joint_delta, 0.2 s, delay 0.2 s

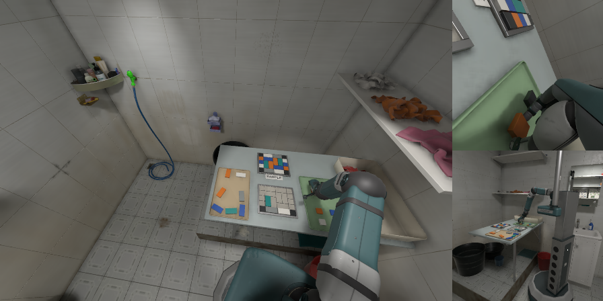R joints 4 73 85 -21 -34, 698 -53 879, 16 -35 -92, 92 38 2, 18, tips 14 24 124, 15 69 126, 6 44 74. Torso joints 840. Base. Camera 8 213 1790, 58 34 -74, 50 -86 0

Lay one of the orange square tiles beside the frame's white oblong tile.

R500490508501500485t501506499i501493498m500500497 B500500500
